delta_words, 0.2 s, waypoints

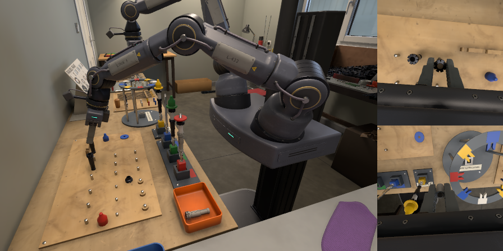R -227 182 905, 0 100 0, -32 1 95, 14. L -351 366 629, -33 94 -11, -32 0 95, 21. Base. Camera 1230, 0 45 89, 100 0 0

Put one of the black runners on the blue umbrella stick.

R right 0 close 3 L right 22 up 41 away 9 close 5 B500500500
